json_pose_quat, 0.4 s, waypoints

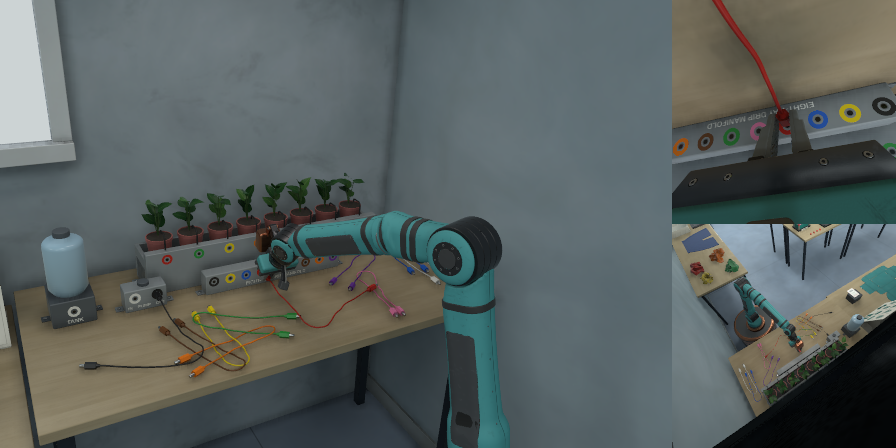R 850 27 52, 64 -11 -76, 18 98 0, 16. Camera -440 917 910, 68 -61 -40, -65 -76 5
{"arm": {"position": [0.850, 0.027, 0.052], "rotation": [0.344, 0.084, 0.935, -0.030], "gripper": 0.016}}

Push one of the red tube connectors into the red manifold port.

{"arm": {"position": [0.856, 0.025, 0.051], "rotation": [0.343, 0.086, 0.935, -0.030], "gripper": 0.000}}
